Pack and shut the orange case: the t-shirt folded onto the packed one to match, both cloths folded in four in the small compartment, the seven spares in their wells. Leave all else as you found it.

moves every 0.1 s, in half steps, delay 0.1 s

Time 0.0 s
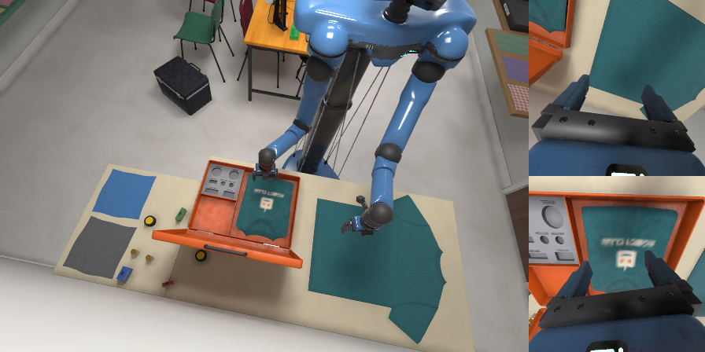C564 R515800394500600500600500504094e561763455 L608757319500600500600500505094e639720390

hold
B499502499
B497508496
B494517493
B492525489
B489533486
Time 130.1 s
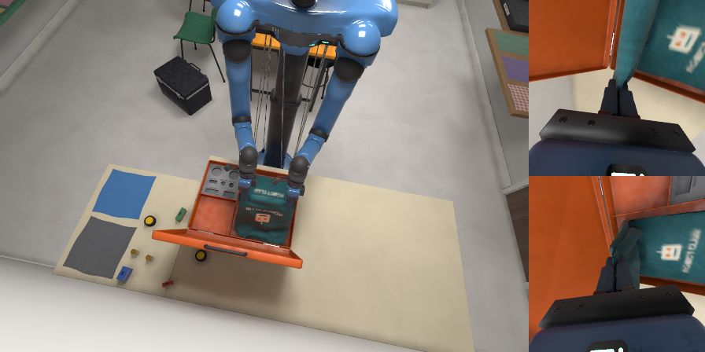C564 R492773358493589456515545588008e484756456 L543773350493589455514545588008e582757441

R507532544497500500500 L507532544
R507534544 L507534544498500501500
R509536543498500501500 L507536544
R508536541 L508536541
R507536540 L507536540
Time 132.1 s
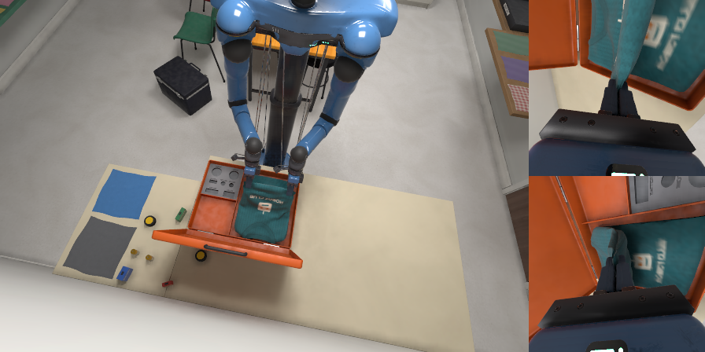C564 R496795382492588454515547587008e476756485 L547795373492589454514546587008e598756466

R506536532 L506536532
R506534528 L505534531
R504534526 L506534528
R504534526 L504534526
R506532528 L504532526
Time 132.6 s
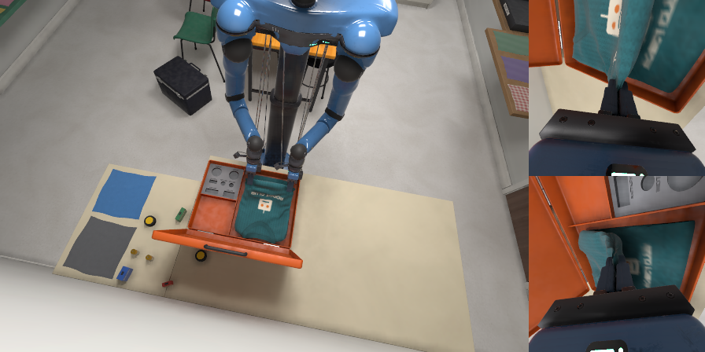C564 R498805390492588454515547587008e472754492 L548805382492588454514547587008e604754471

R504532526 L504532526
R503530525 L503530525
R505528524 L505528524
R504528522 L504526522
R502526520 L502526520
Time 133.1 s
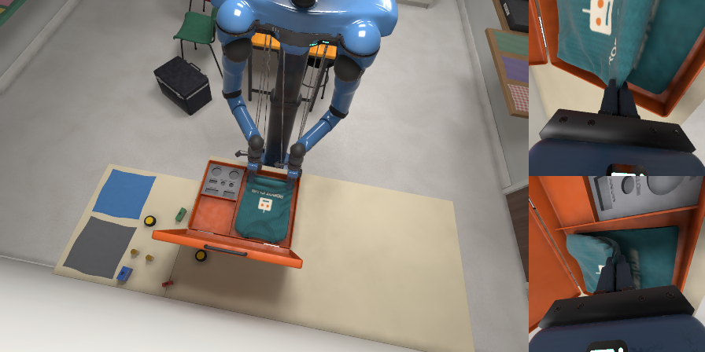C564 R499814397492588454515547587008e468753496 L549814389492588454514547587008e608752474

R504524519 L504526519
R503524518 L505524516
R503524518 L502522516
R502520516 L503520518500500500500
R502520516 L505520516
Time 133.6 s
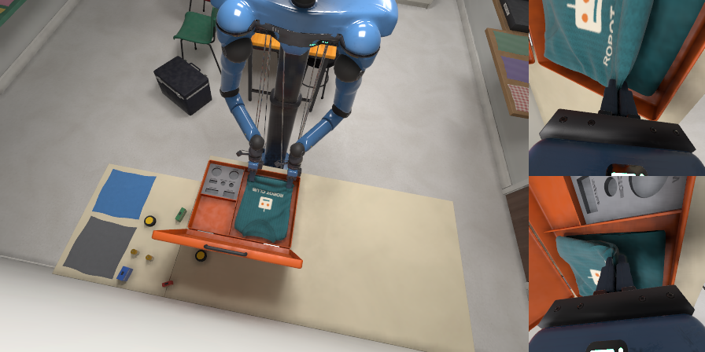C564 R499820401492588454515547587008e466752497 L550820393492588454514547587008e611751474

R503520515 L503520515
R502518513 L502518513
R502516513 L501518512
R502516513 L501516512
R501518512 L501516512
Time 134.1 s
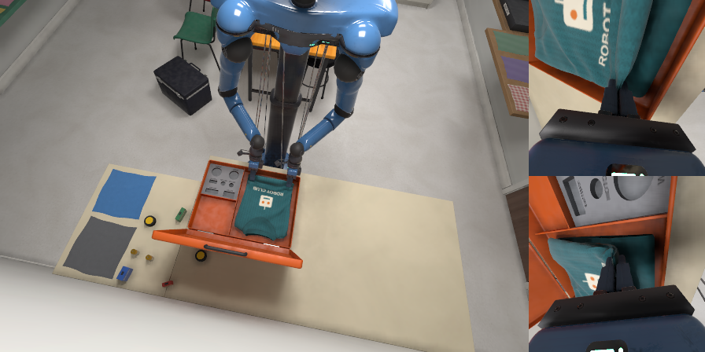C564 R500826406492588453515547587008e463751497 L551826397492588454514547587008e614751474

R503516510 L501516512
R503514510 L503514510
L503508508
R500502503
R501500502
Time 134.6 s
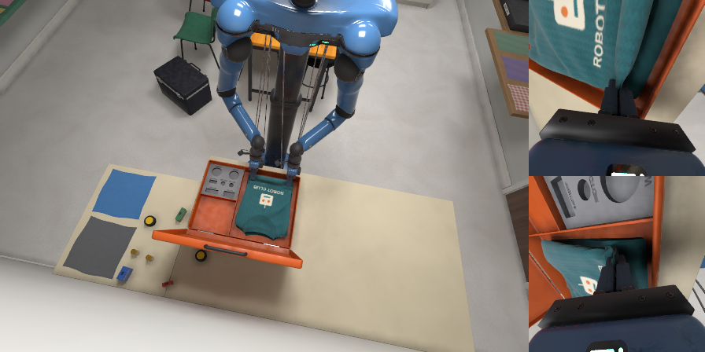C564 R500829408492588453515547587008e462751497 L551829400492588454514547587008e615751473

L500500500
hold
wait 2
R500498500502500499520 L500500500500500500520
R500500500500500500500
hold
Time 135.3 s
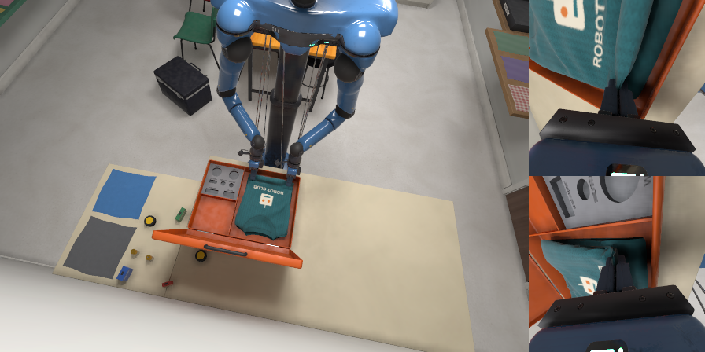C564 R500829408492588454515547587008e462751497 L551829399492588454514547587008e615751473

hold
hold
R500498500
hold
hold
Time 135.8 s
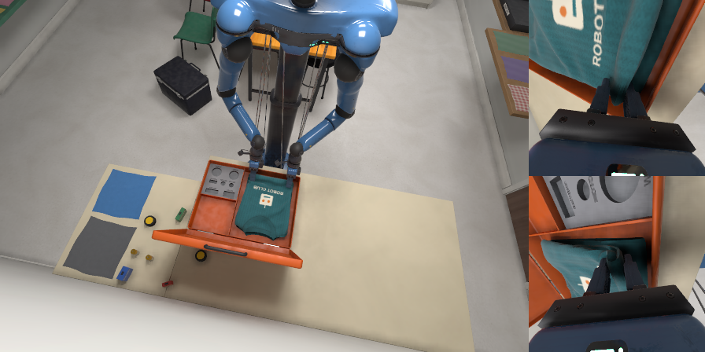C564 R500829408492588454515547587028e462751497 L551829399492588454514547587028e615751473

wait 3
R501498504 L501496504
R501494509 L501492509
R503490510 L501490512
R503488510 L501490512
R501488512 L503490510
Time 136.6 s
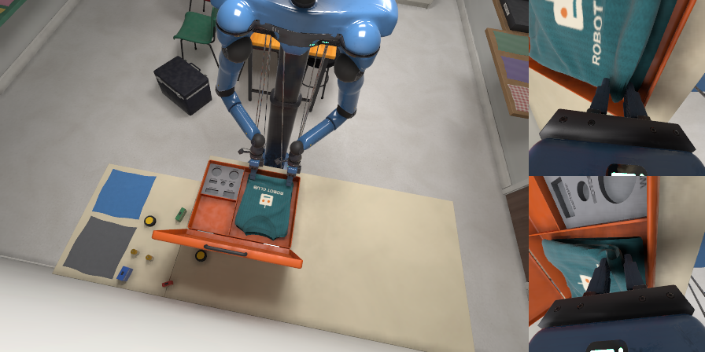C564 R501827410492588454515547587028e460750498 L551827402492588454514547587028e617750473

R502490513 L504488512
R502482513504500499500 L502482513503500500500
R504470512509500499503 L502472513506500498503
R502464513510500497500 L503464515510500497500
R502462513510500497500 L504460512513500498500
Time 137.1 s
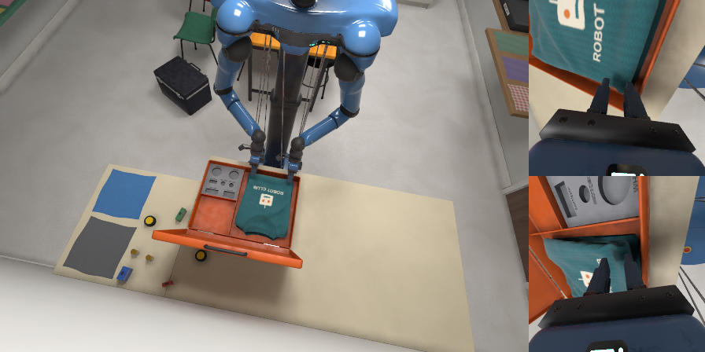C564 R502821414493591458515542589028e458749499 L552821405493590458514543589028e620748474

R503464510510504497500 L503462508510504497500
R501466504508508497500 L502468506508510497500
R498466501506514495500 L501468502506514495500
R497466500505520494500 L502466499505518494500
R496464498505524494500 L500464497504524492500
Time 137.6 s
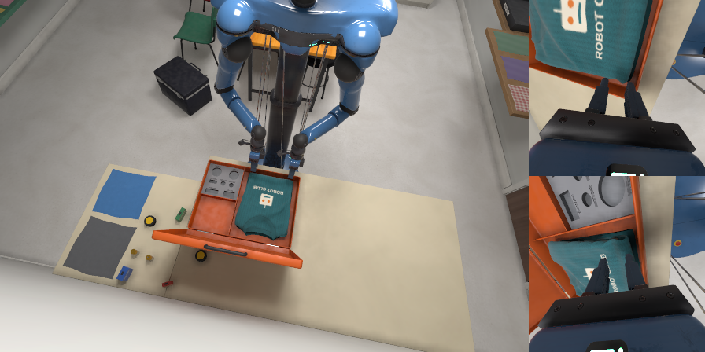C564 R501811415493594465526535590031e459749500 L553811407492594466525535590031e619748477

R495462496505526494503 L501460494504526492503
R494458492504528492500 L500458490504528492500
R492458489504530492504 L501458487506530491504
R487458485506532491500 L498458484505532489500
R485458479506532491500 L496460478505532489505
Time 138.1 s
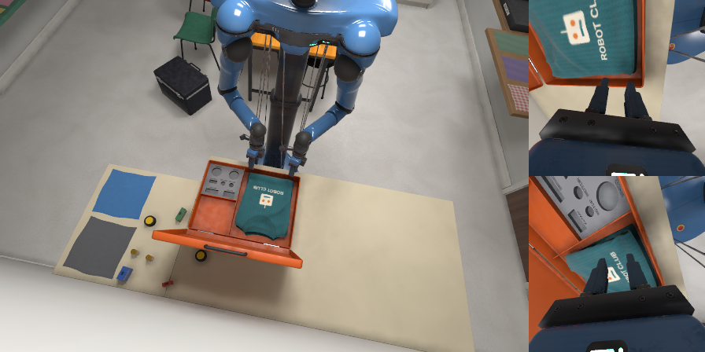C564 R499800413492596472552528580035e465751498 L553800404492596472552528580035e613750478

R484462475506532491500 L497462472506532491500
R480464470506534491500 L498464467506534491500
R477468465506534491500 L496468461505532489500
R476472460506532491503 L494472458505530489500
R475476459504530492500 L494476455506530491500
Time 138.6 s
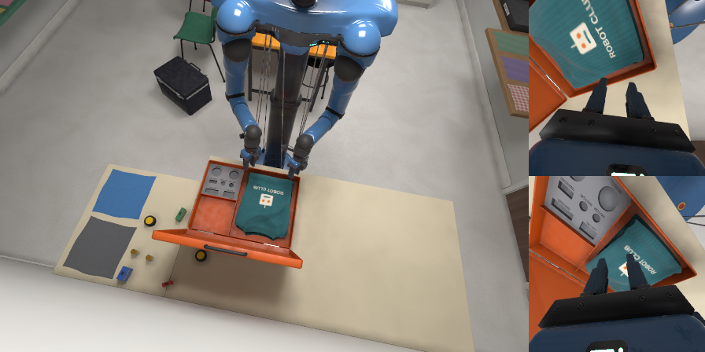C564 R494790404494598480577518561035e475755489 L552790394493598479577519561036e600755470

R475480456505528494500 L495480452506528491503
R474486454505526494500 L492484451504526492500
R476488453504524495500 L492488451504524492500
R478490456504522495500 L493492453504522492500
R478492459504520495500 L493492456504518495500
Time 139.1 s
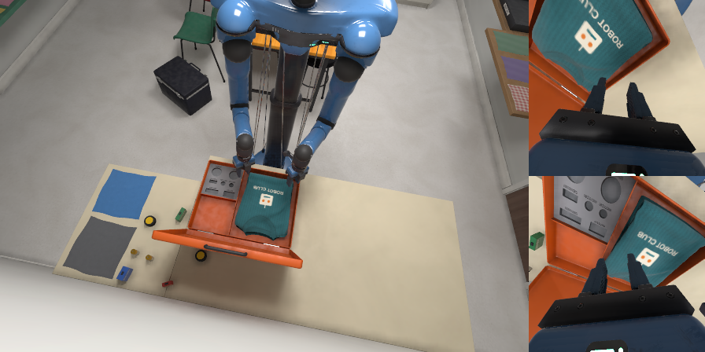C564 R488786392495599485590511543038e480757477 L550787382495599485590511543039e591757457

R480496463502516496500 L495494459502516496500
R483496466502514496503 L495496462502516496500
R484498467502514496500 L495498466502514496500
R484498467500512497500 L494498468502512496500
R490498475500508497500 L495500476500508497500
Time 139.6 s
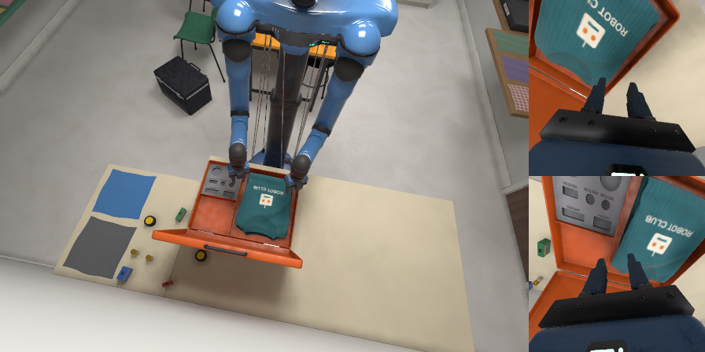C564 R482786381498599488596506528038e481757463 L548786371498599488596506528039e583757444

hold
L502498499
hold
hold
hold
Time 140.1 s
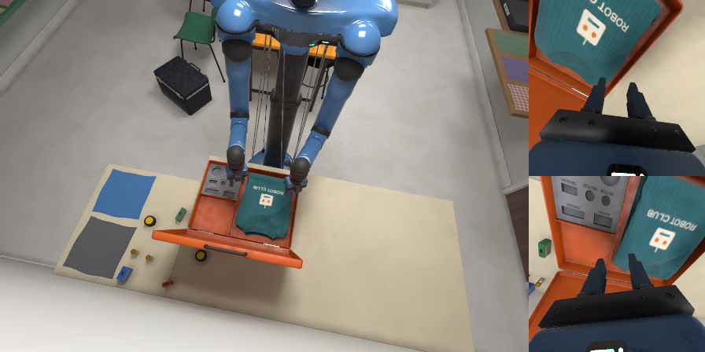C564 R482785380498599488596505527041e481757461 L548785369498599488596505527039e583757442

hold
hold
B500498500
B500494500
R498500501 B500489500
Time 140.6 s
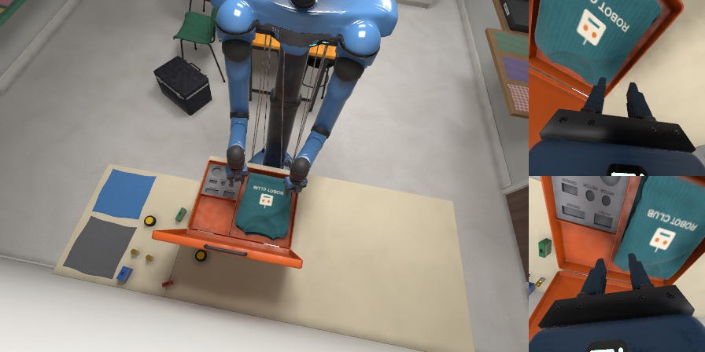C564 R481785380498599488596505527041e480757461 L548786369498599488596506527039e582757443

B501484500
B501478500
B501472500
B501468500
B502464500
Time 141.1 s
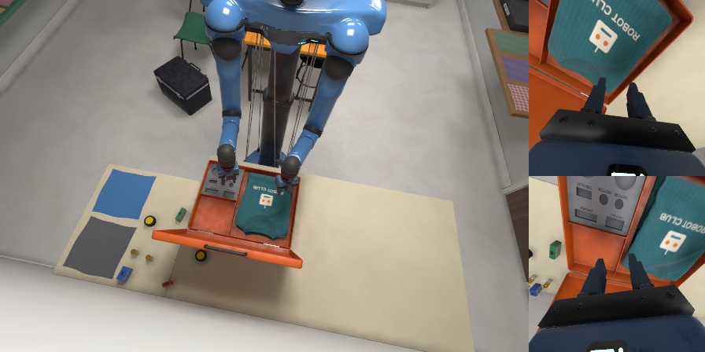C564 R468786382498599488596505527041e467757463 L534785371498599488596505527039e569757444

B502459500
L498500501 B502455500
B502452500
B502448500
B503445501
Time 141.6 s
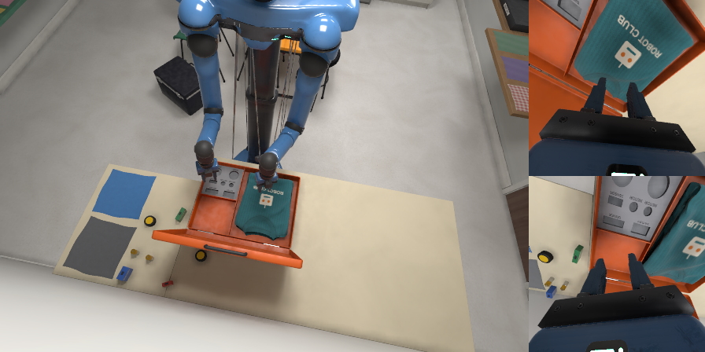C564 R445785385498599488596505527041e448757465 L512786374498599488596505527039e549757447

B503443501
B502441500
B502440500
B503439500
B503438500
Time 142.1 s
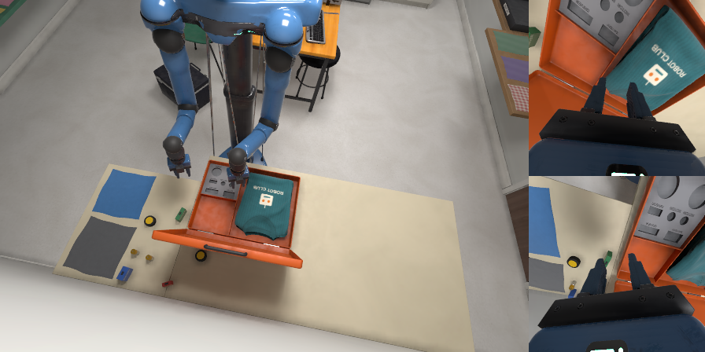C564 R410785389498599488596505527041e409757470 L476786378498599488596505527039e511757451

B503438500
B503439500
B502440500
B502442501
B503444501
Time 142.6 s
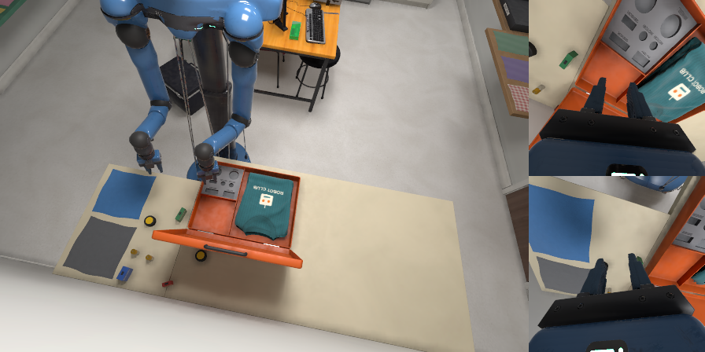C564 R379786392498599488596505527041e382757473 L446786382498599488596505527039e484757455

B503446500
B502449500
B502452500
B502456500
B501460500
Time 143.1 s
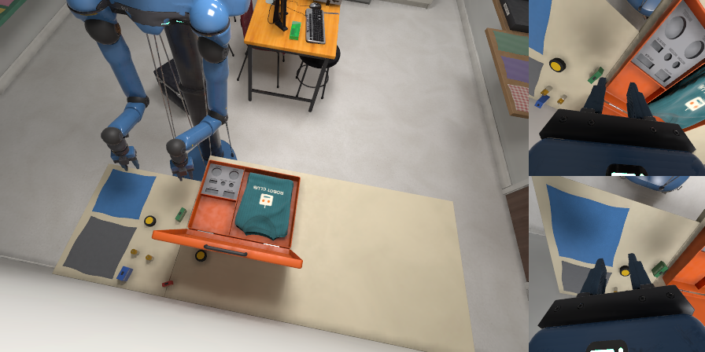C564 R348786396499599488596505527041e348757477 L415786385498599488596505527039e450757459

B501464500
B501469500
B501474500
B501480500
B501485500
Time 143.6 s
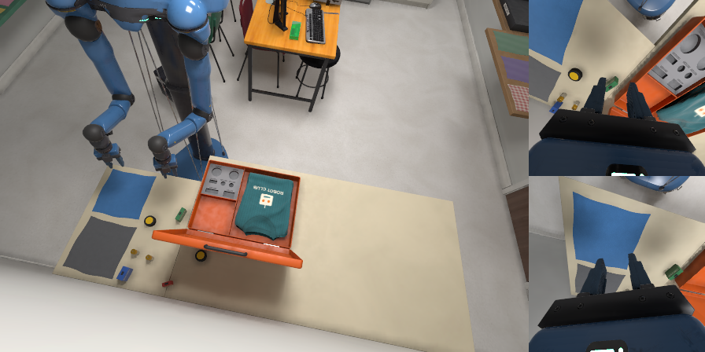C564 R332786398499599488596505527041e332757479 L399785388498599488596505527039e434757461

B501490500
B500495500
B503494500
B510485500
B519473500
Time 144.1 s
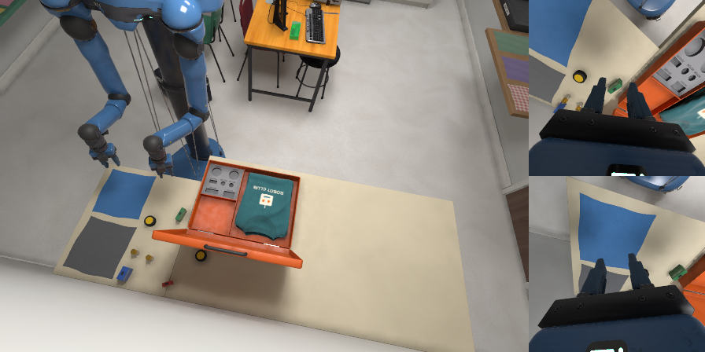C564 R329785398498599488596505527041e329757479 L396785387498599488596506527039e430757461

B525463500
B530455500
B532452500
B531453500
B527458500
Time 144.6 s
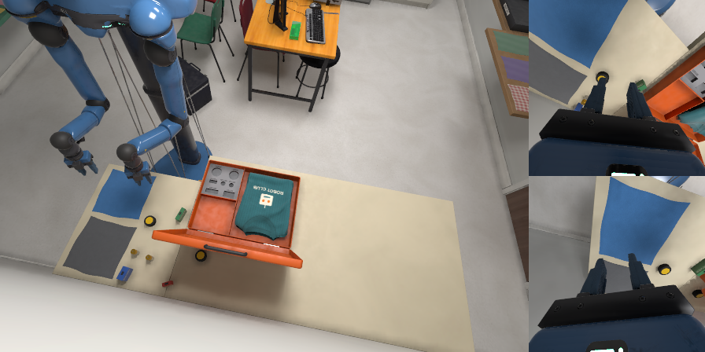C564 R300786385499599488596504527041e300757466 L366786374498599488596505527039e402757448

B522466500
B516477500
B508489500
hold
hold
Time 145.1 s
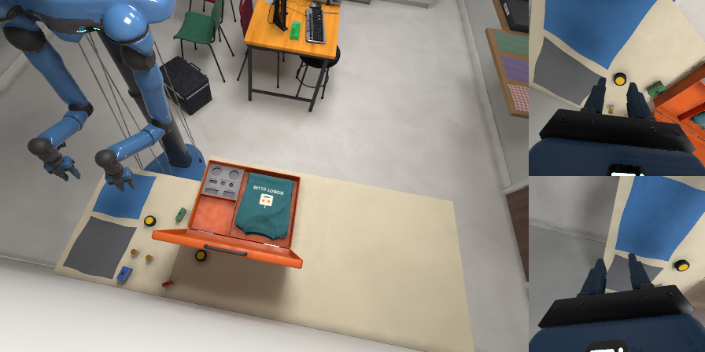C564 R288786379499599488596504527041e288757461 L355786369498599488596505527039e390757442

hold
hold
hold
hold
hold
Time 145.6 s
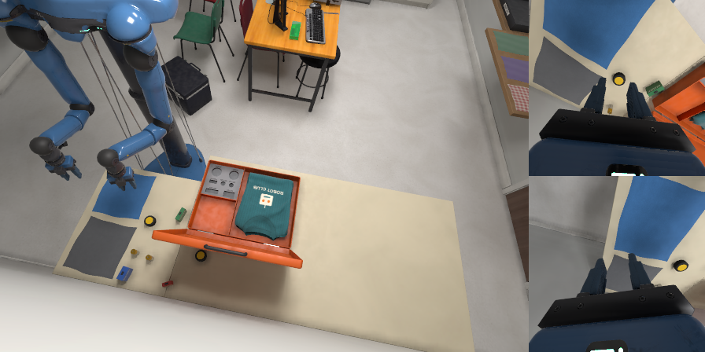C564 R289786380498599488596505527041e289757461 L355786369498599488596505527039e390757442

hold
hold
hold
R500506500e500506500 L500506500e500506500
R497522500e500522500 L497520500e500522500
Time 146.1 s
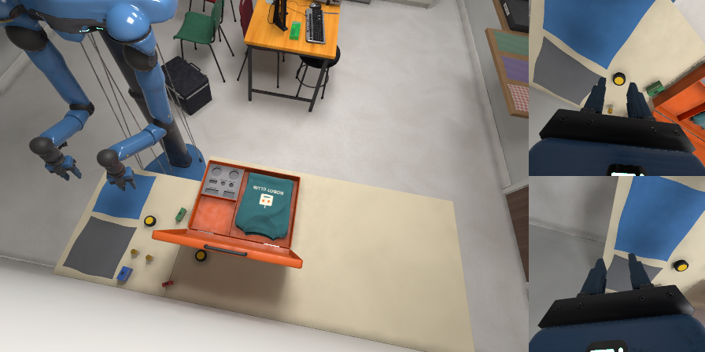C564 R289786380498599488596505527041e289757461 L356786369498599488596505527039e390757442

R497538500e500536500 L497536500e500536500
R500546500e500542503 L500546500e501542502
R503548500e500542503 L503550500e502542503
R501544502e501542502 L503546500e501542502
R500532500e500542497 L501534502e499542498
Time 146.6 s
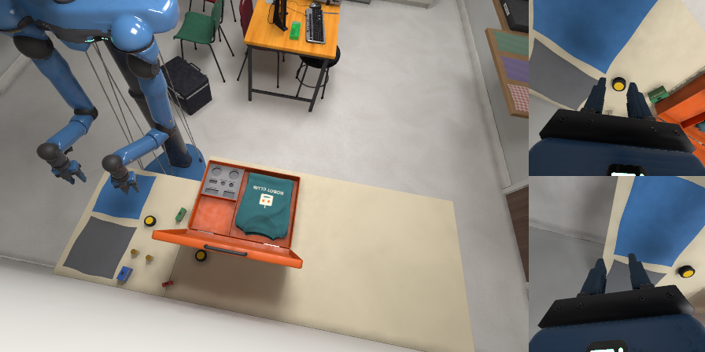C564 R289798380498599488596505527041e288768461 L356798369498599488596505527039e390768443

R500516500e499530496 L498516501e498530497
hold
hold
hold
hold
